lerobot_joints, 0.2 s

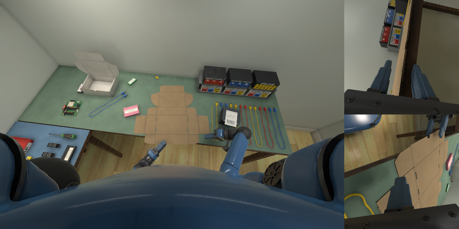R joints 34 -6 91 44 -102 -25, 371 -227 56, 15 72 -67, 4 68 73, 0. L joints -7 -16 53 138 -60 -66, 339 55 3, 74 -67 0, 0 0 -100, 40. Torso joints 774. Base. Head 0 62. Camera 94 0 881, 47 0 -88, 0 -100 0
{"right_j1.pos": 33.8, "right_j2.pos": -6.2, "right_j3.pos": 90.7, "right_j4.pos": 44.4, "right_j5.pos": -102.3, "right_j6.pos": -24.9, "right_grip.pos": 0, "left_j1.pos": -6.8, "left_j2.pos": -16.4, "left_j3.pos": 53.4, "left_j4.pos": 138.4, "left_j5.pos": -60.5, "left_j6.pos": -66.3, "left_grip.pos": 43, "t1.pos": 773.6, "forward.pos": 0.0, "left.pos": 0.0, "turn_left.pos": 0.0, "pan.pos": 0.0, "tilt.pos": 61.9}

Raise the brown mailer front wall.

{"right_j1.pos": 33.9, "right_j2.pos": -6.2, "right_j3.pos": 90.8, "right_j4.pos": 44.4, "right_j5.pos": -102.3, "right_j6.pos": -24.9, "right_grip.pos": 0, "left_j1.pos": -6.8, "left_j2.pos": -16.5, "left_j3.pos": 53.4, "left_j4.pos": 138.5, "left_j5.pos": -60.5, "left_j6.pos": -66.4, "left_grip.pos": 0, "t1.pos": 773.5, "forward.pos": 0.2, "left.pos": 0.0, "turn_left.pos": 0.0, "pan.pos": 0.0, "tilt.pos": 61.9}
